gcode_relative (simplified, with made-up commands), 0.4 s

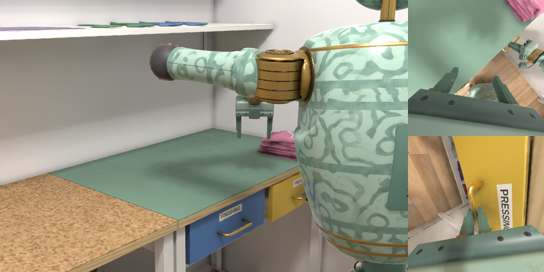R 607 -60 694, 55 47 -69, 53 45 72, 10. L 487 174 955, 29 -9 -95, -26 -96 1, 78. Base. Camera -926 571 1312, 96 -16 -24, -17 -99 0

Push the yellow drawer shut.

T1 G91 G1 X6.5 Y6.1 Z0.0 A0.0 B0.0 C0.0 S0.0
